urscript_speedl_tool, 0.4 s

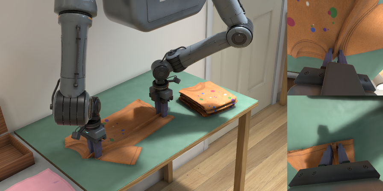R 33 959 1563, 0 100 0, 72 0 -70, 21. L -229 959 1292, 0 100 1, 72 0 -70, 21. Base. Camera 973, -2 49 87, 100 5 0

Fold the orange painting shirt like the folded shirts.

speedl(in_tool([0.001, -0.010, 0.000, 0.00, 0.01, 0.00]), a=5) # right
rq_move(221) # right
speedl(in_tool([0.000, -0.010, 0.002, 0.00, 0.00, 0.00]), a=5) # left
rq_move(219) # left
set_base([0.000, 0.000, 0.000])
